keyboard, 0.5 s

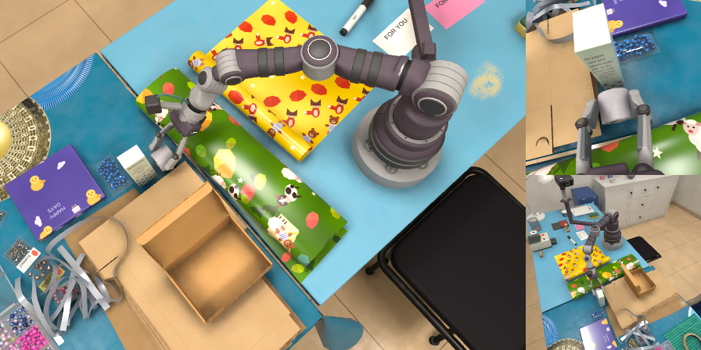R -183 815 315, -56 71 -44, -61 0 79, 38. Camera 863, 1 95 32, 100 -1 0

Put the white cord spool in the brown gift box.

> d74 r73 s22 q3 x37
